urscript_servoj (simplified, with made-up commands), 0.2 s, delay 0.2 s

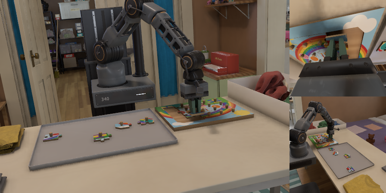R joints -34 45 91 -1 44 32, 498 283 58, 0 0 -100, 4 -100 0, 11. Torso joints 485. Base. Camera 1554 -85 424, -95 16 -26, 19 98 -9
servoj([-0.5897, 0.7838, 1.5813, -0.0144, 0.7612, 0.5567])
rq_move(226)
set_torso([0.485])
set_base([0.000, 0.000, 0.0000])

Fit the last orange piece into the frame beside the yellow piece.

servoj([-0.5972, 0.7932, 1.5754, -0.0117, 0.7556, 0.5623])
rq_move(255)
set_base([0.000, 0.000, 0.0001])
